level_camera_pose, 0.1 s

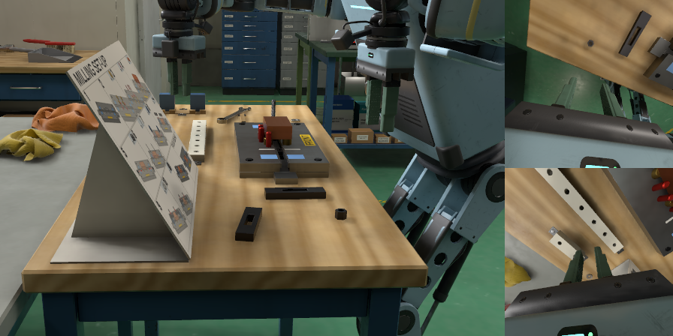R -159 235 1342, 1 100 0, 89 -1 -46, 22. L 212 212 955, 0 100 0, -24 0 97, 44. Base. Camera 375, 1 30 95, 100 -2 0
R460559586501600500589499454022 L553553489500600500476500597044 B500500500

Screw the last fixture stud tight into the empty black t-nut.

R451560583500600501599500485022
